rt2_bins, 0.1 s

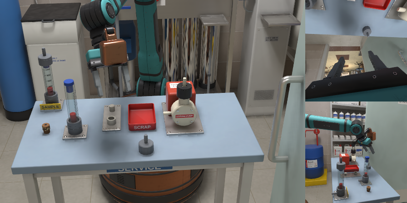R 777 -287 1052, 59 7 -81, -15 99 -3, 72. Camera 1802 -422 1610, -84 20 -50, 24 97 -2

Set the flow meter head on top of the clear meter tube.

0 136 139 115 118 152 150 89
